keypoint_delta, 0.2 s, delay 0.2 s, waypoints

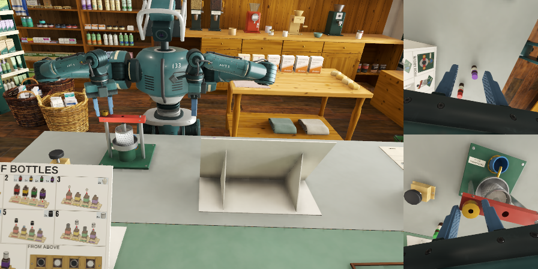R -372 462 1025, 0 100 0, 88 0 47, 40. L -17 455 1048, 0 100 -1, 1 1 100, 46. Base. Camera 688, 1 47 88, 100 -3 0

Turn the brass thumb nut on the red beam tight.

R500500500539500514462500486 L500500499499500501499501501 B500500500
